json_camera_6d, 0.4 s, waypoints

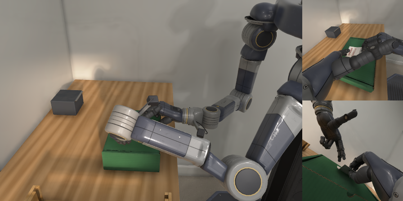R -20 84 882, -83 47 30, -56 -74 -38, 0, tips 14 42 123, 23 54 124, 6 54 125, -10 43 56, -22 42 51. L -42 132 784, 38 65 66, 58 39 -72, 96, tips 123 -11 37, 30 -133 108, 4 -135 117, -9 -33 67, -19 -34 62. Base. Camera 608, 2 -88 -48
{"right": {"position": [-0.020, 0.084, 0.882], "rotation": [-0.041, 0.486, -0.873, -0.559, -0.735, -0.383], "gripper": 0.000, "thumb": [0.014, 0.042, 0.123], "index": [0.023, 0.054, 0.124], "middle": [0.006, 0.054, 0.125], "ring": [-0.010, 0.043, 0.056], "little": [-0.022, 0.042, 0.051]}, "left": {"position": [-0.042, 0.132, 0.784], "rotation": [0.722, -0.654, 0.224, 0.576, 0.390, -0.718], "gripper": 0.096, "thumb": [0.123, -0.011, 0.037], "index": [0.030, -0.133, 0.108], "middle": [0.004, -0.135, 0.117], "ring": [-0.009, -0.033, 0.067], "little": [-0.019, -0.034, 0.062]}, "base": [0.000, 0.000, 0.000]}

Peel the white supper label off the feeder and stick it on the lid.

{"right": {"position": [-0.020, 0.084, 0.882], "rotation": [-0.041, 0.486, -0.873, -0.559, -0.735, -0.383], "gripper": 0.000, "thumb": [0.013, 0.048, 0.121], "index": [0.023, 0.051, 0.123], "middle": [0.006, 0.051, 0.123], "ring": [-0.011, 0.044, 0.055], "little": [-0.021, 0.041, 0.052]}, "left": {"position": [-0.028, 0.124, 0.814], "rotation": [0.819, -0.506, 0.269, 0.486, 0.366, -0.794], "gripper": 0.096, "thumb": [0.124, -0.011, 0.037], "index": [0.030, -0.135, 0.106], "middle": [0.004, -0.134, 0.117], "ring": [-0.009, -0.033, 0.067], "little": [-0.019, -0.033, 0.062]}, "base": [0.000, 0.000, 0.000]}
